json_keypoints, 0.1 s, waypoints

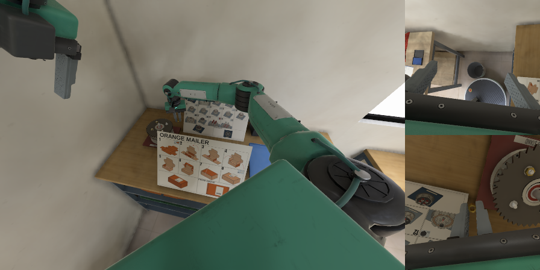R 732 -217 152, -1 -1 -100, 32 95 -1, 12. L 379 99 619, 10 59 -80, 64 -66 -40, 110. Base. Head -30 49. Camera 124 -40 715, 57 -33 -75, -50 -87 0
{"right": {"points": [733.1, -216.1, 272.3, 727.2, -232.4, 152.5, 737.5, -202.2, 152.1]}, "left": {"points": [367.5, 29.0, 715.1, 420.9, 56.8, 592.6, 337.6, 142.0, 644.6]}, "base": [0.0, 0.0, 0.000], "head": [-0.520, 0.851]}

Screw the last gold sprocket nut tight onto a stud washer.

{"right": {"points": [783.9, -156.5, 263.6, 780.9, -170.6, 143.7, 788.4, -143.5, 143.6]}, "left": {"points": [367.4, 30.0, 715.1, 420.7, 57.7, 592.6, 337.4, 142.9, 644.5]}, "head": [-0.518, 0.851]}
